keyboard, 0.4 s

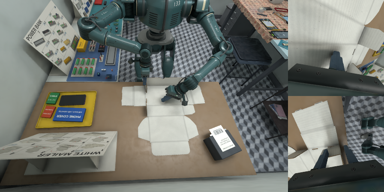R 27 656 514, 0 99 -14, -6 14 99, 50. L 153 710 401, -56 83 -4, -83 -56 -4, 0. Base. Camera 726, 3 86 51, 100 -4 0

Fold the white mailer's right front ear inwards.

R> d40 f3 w11 x45
